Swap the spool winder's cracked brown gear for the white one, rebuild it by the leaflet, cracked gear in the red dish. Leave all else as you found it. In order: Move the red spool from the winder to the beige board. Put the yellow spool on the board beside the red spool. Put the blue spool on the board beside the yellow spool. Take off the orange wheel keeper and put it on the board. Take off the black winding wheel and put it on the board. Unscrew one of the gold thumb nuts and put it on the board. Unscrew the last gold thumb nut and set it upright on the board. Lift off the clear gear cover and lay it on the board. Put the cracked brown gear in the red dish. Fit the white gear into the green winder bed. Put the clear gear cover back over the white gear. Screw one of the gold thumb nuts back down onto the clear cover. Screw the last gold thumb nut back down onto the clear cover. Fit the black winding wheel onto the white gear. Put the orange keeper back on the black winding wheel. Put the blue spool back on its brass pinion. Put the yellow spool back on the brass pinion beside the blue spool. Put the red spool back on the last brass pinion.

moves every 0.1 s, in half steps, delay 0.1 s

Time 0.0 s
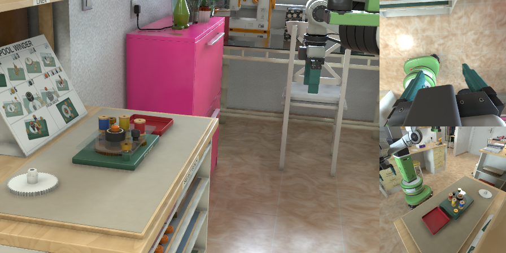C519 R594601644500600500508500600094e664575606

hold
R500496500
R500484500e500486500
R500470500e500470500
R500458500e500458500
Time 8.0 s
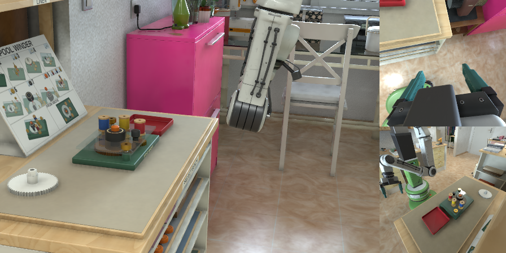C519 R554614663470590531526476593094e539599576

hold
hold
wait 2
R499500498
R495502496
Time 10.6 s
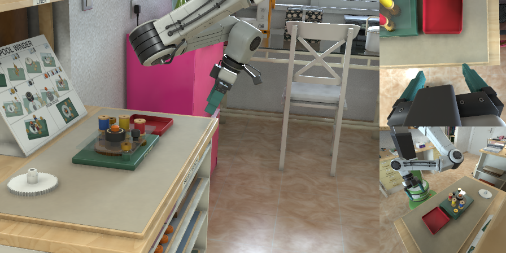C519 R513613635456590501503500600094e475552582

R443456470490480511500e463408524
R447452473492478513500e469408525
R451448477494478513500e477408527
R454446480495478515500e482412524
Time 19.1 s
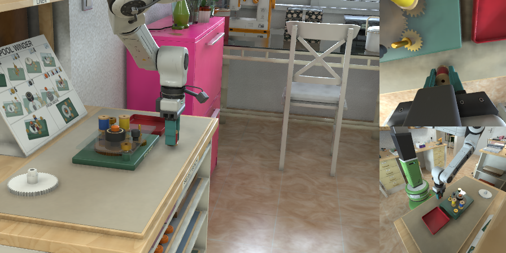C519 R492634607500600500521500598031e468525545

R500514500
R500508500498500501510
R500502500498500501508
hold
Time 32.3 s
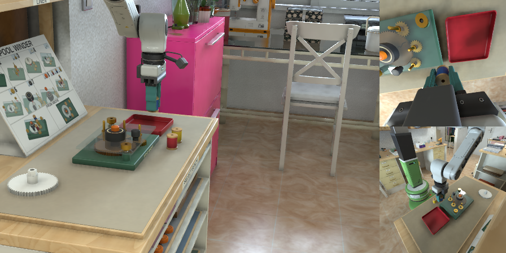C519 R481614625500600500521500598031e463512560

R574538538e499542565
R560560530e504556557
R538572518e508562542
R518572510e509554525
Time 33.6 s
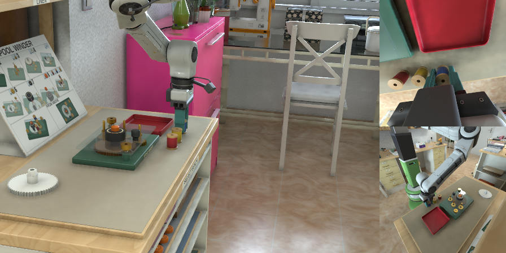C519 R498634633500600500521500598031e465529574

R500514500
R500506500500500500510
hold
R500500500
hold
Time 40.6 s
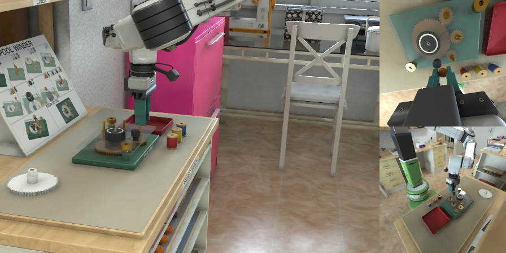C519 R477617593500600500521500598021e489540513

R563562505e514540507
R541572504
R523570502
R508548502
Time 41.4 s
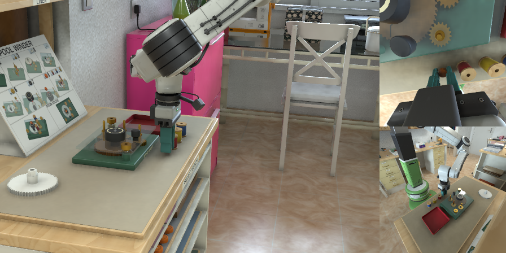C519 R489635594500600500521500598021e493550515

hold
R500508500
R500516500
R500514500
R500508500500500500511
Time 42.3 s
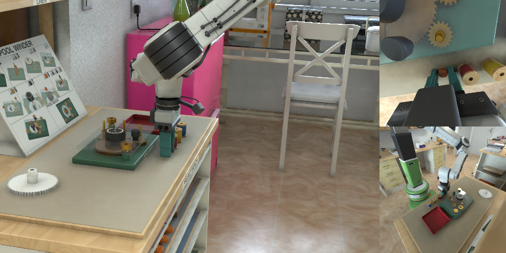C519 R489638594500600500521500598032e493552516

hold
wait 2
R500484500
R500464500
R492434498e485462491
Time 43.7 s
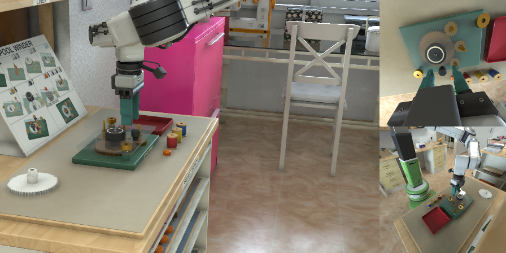C519 R459615591501600500521500598055e485535516

R465506497
R487506499
hold
R500502500
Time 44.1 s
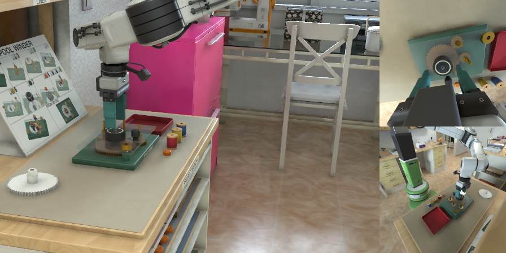C519 R454616591500600500521500598066e484536517

hold
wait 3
R500514500
R500532500
R501540502
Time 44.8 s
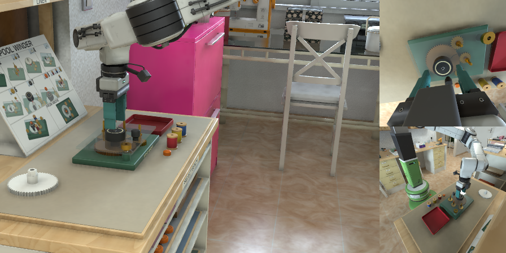C519 R454620591500600500521500598066e485538517

R500536500
R500524500
R502512499
R500504500
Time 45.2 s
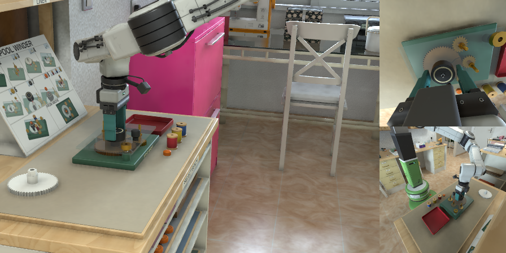C519 R454625591500600500521500598066e485541518

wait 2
R500500500500500500460
R500500500500500500460
R502498499500500500460
R502498499e497492499
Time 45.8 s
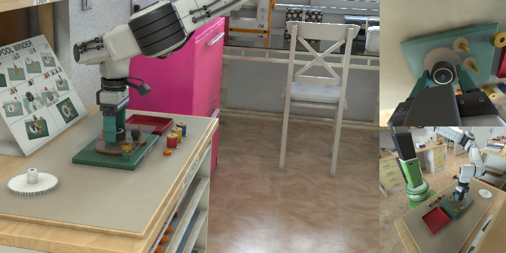C519 R454625591500600500521500598063e485541519

R500500500500500500460
R500500500500500500460
R500500500500500500490
R500500500500500500490
R500500500500500500490
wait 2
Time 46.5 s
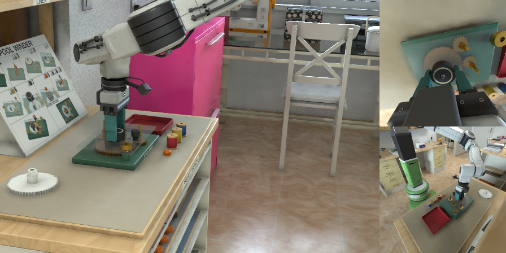C519 R454625591500600500521500598055e485540519

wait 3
R500486500
R500472500
R500460500
R506454498
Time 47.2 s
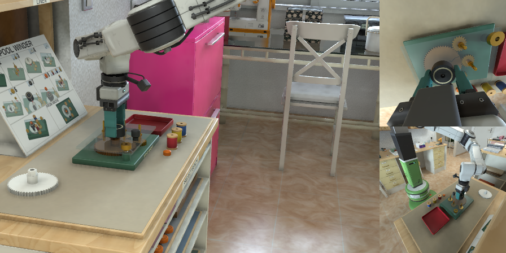C519 R454620591500600500521500598055e485538518

R531456489
R561464477e523476459
R582478468e533482452
R587492465e541492452
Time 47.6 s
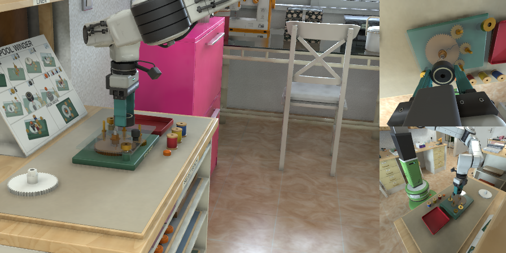C519 R465613586500600500521500598055e489534510

R587510465e545506456
R582526468e544514464
R569550474e539524475
R552570481
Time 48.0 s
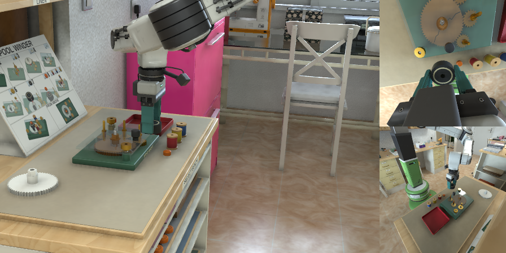C519 R482619580500600500521500598055e498536502

R533578488
R517572494
R507548496
R502524499
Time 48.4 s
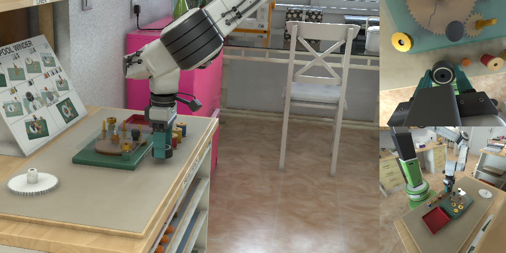C519 R487633578500600500521500598055e503544502

hold
R500502500
hold
hold
R500508500
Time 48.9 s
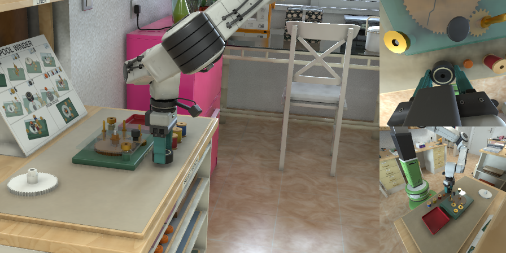C519 R487635578500600500521500598055e503545502

R500516500
R500514500
R500506500500500500511
hold
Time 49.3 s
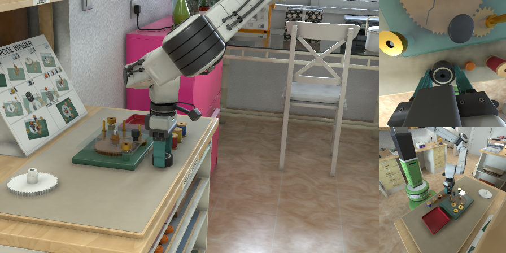C519 R487637578500600500521500598055e503547503

hold
hold
hold
hold
hold
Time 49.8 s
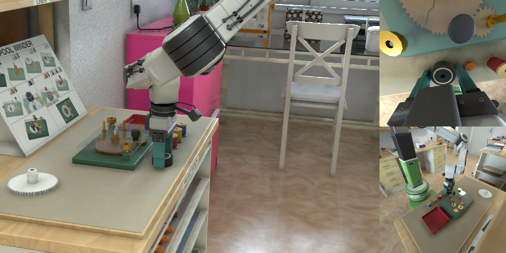C519 R487637578500600500521500598066e503547503

hold
R500476500
R500450500500500500469
R499424503498504501500e484454486
R497410507500512500500e476442492
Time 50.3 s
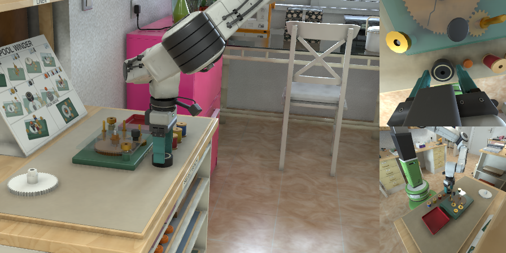C519 R487630578500600500522500598066e502541501

R483424521500546500500
R468450535500580500500
R458476546500600500500
R458492546500604500500
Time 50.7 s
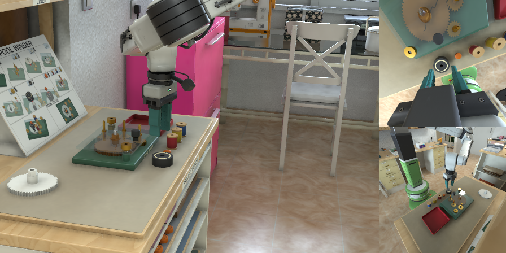C519 R482616583500600500559500580035e490529507

R459498548500604500500e439462561
R459500548500604500500e444460560
R460500545500604500500
R460500545500604500500
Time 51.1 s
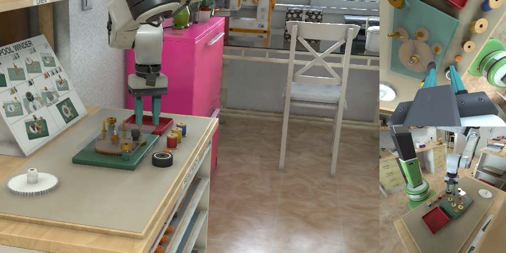C519 R473616593500600500599500516035e478522520

R458498546502604499500
R458500546500604500500e468482554
R458500546501604502500e471482555
R461498547500604500500e476490551
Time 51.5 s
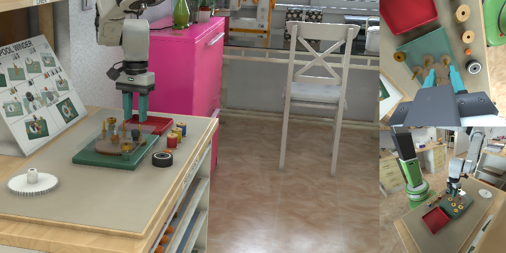C519 R464616603500600500582500442035e471518532

R460498545500604500500e479492549
R460500545500604500500e482498550
R460500545502604499500e486504548
R461500547502604499500e487506546
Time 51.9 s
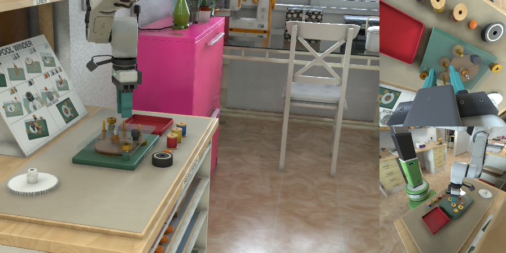C519 R454616614501600499508499400035e467518543

R460506545501602502500e489508545
R465512542501594502500e491512544
R477514527501564502500
R489516512500532500500
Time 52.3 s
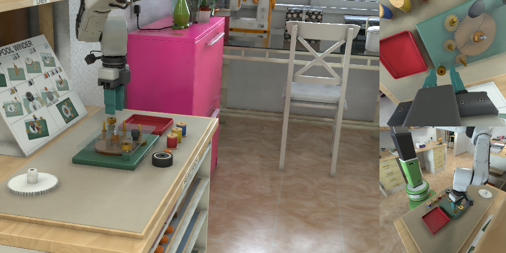C519 R448618622500600500450500413035e465520552

R495510503
R498506501
hold
hold
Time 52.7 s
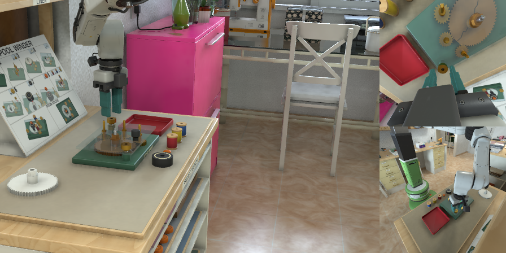C519 R446620623500600500443500418035e465521553

hold
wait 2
R501520502
R501538502
R500532500
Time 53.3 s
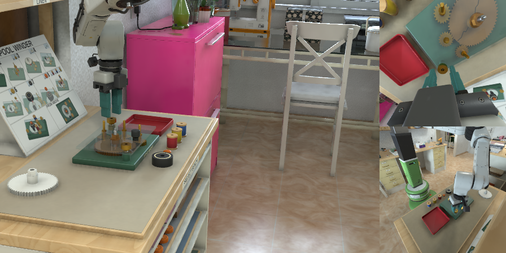C519 R447623623500600500443500418035e465525554

R497514499
hold
R500500500
R500498500500500500465
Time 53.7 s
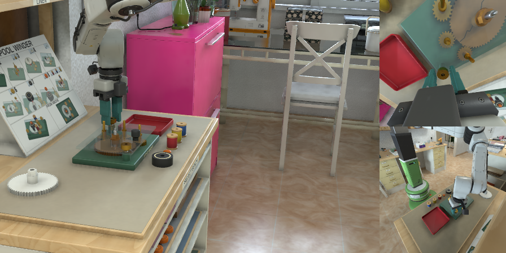C519 R446626623500600500443500418035e466526554

hold
hold
hold
hold
hold
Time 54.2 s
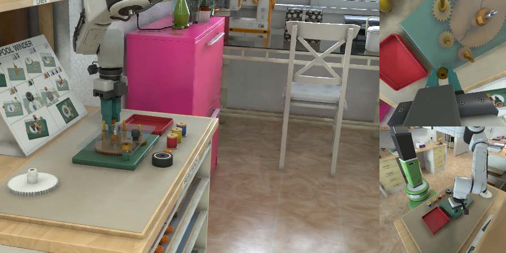C519 R446626623500600500443500418025e466526554

hold
hold
R502500499500456500500e500498500
R502500499500410500500
R502500499500392500500e501500497
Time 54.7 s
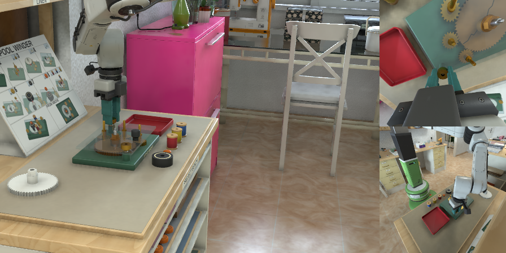C519 R446626623500600500472500404025e466526554

R502500499500392500500
R501500502500392500500
R501500502500392500500e502506496
R501500502500390500500
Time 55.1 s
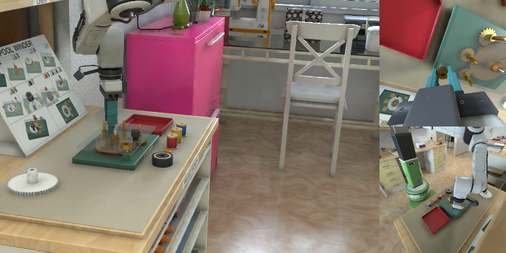C519 R446626623500600500558500419025e466527553

R501500502500390500500e502504499
R501500502500392500500
R501500502500392500500e502508499
R499500503500390500500
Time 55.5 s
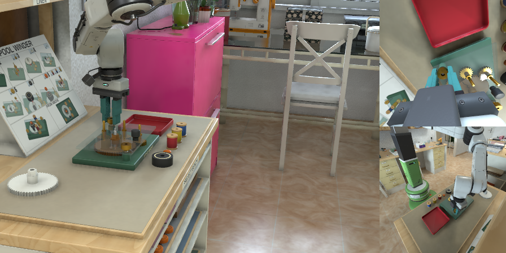C519 R446626623500600500597500476025e467528552

R499500503500390500500e501508502
R499500503500392500500
R499500503500392500500e501506502
R499500503500390500500
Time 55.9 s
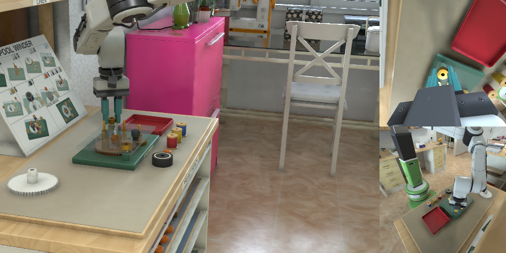C519 R447626623500600500584500554025e467530552

R498500501499390498500e501508502
R498500501499390498500
R498500501500392500500
R497500502500392500500e503510498
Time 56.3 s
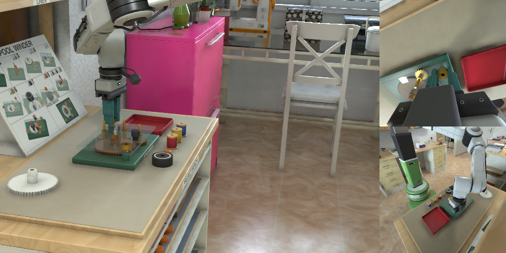C519 R447626623500600500509500600025e468532551

R498500501500390500500
R498500501500390500500e503510498
R497500499500390500500
R497500499500390500500e503510498
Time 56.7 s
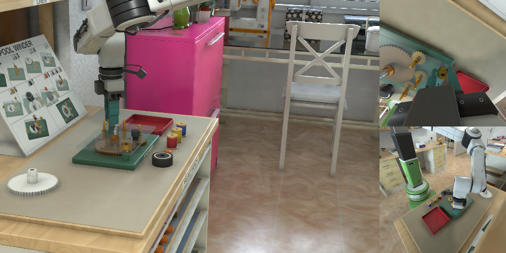C519 R447626623500600500441500581025e469535550

R497500499500392500500
R497500499500392500500
R499500498500398500510e505516497
R499500498500434500509
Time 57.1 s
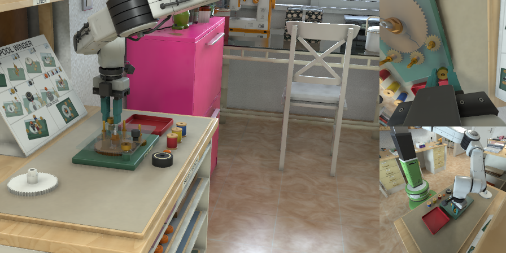C519 R446626623500600500400500510025e470538549

hold
hold
hold
hold
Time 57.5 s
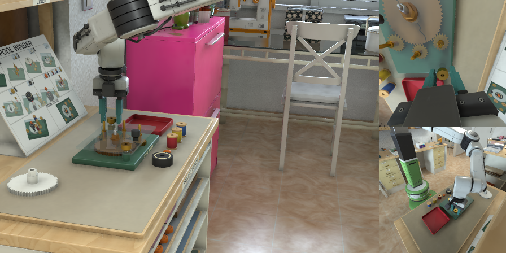C519 R446626623500600500400500505034e470538549

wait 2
R500498500500546500500
R500498500500592500500e494486506
R500498500500612500500
R500500500500612500500e494486506
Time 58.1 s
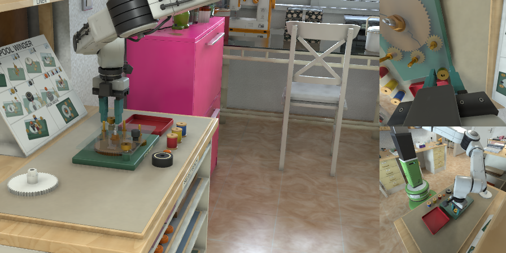C519 R446626623500600500417500556034e469536550

R500500500500612500500
R500498500500612500500e493482507
R502500499500614500500
R500500500500614500500e494486506
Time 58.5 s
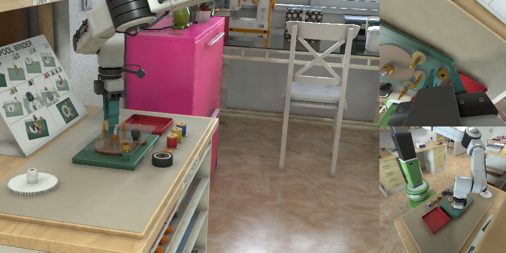C519 R446626623500600500476500597034e468533551

R500500500500612500500
R501498502500612500500e495488508
R501498502500612500500
R500498500500612500500e496488505
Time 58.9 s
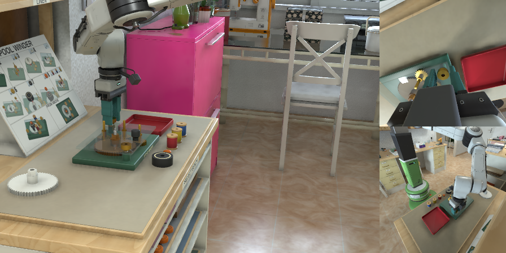C519 R446626623500600500564500577034e467530552

R501500497500612500500
R500500500500614500500e498492504
R500500500500614500500
R500500500500612500500e498492504
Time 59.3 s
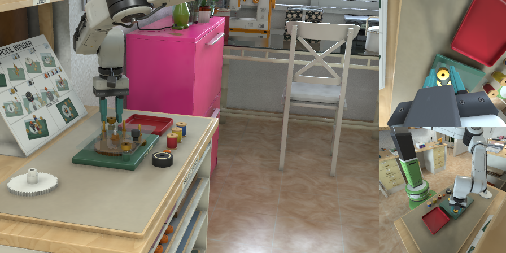C519 R446626623500600500599500514034e467529553

R500500500500612500500
R500498500500612500500e496488505
R500498500500612500500
R500498500500614500500e498492501
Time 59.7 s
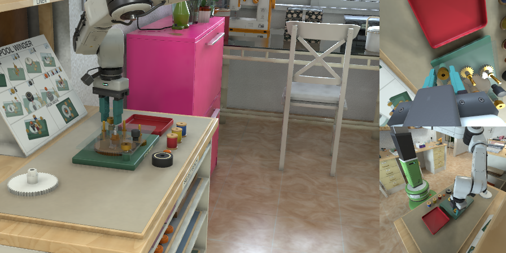C519 R446626623500600500570500428034e466527554

R501500502502614499500
R500500500502612499500e498490501
R502500499500612500500
R500498500501612502500
